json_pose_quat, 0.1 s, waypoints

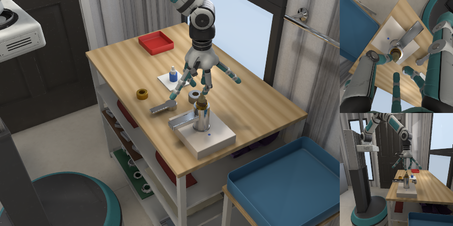R 520 -429 221, 0 0 -100, 35 94 0, 42, tips 0 -29 147, 111 -36 131, 17 24 147, -17 24 147, -113 -36 129. Base. Camera -138 -1143 937, 45 61 -65, 78 -62 -4
{"arm": {"position": [0.520, -0.429, 0.221], "rotation": [0.001, 0.176, 0.984, 0.000], "gripper": 0.042, "thumb": [0.000, -0.029, 0.147], "index": [0.111, -0.036, 0.131], "middle": [0.017, 0.024, 0.147], "ring": [-0.017, 0.024, 0.147], "little": [-0.113, -0.036, 0.129]}, "base": [0.000, 0.000, 0.000]}

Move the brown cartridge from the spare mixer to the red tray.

{"arm": {"position": [0.521, -0.433, 0.219], "rotation": [0.003, 0.176, 0.984, -0.002], "index": [0.114, -0.037, 0.128], "middle": [0.017, 0.023, 0.147]}}
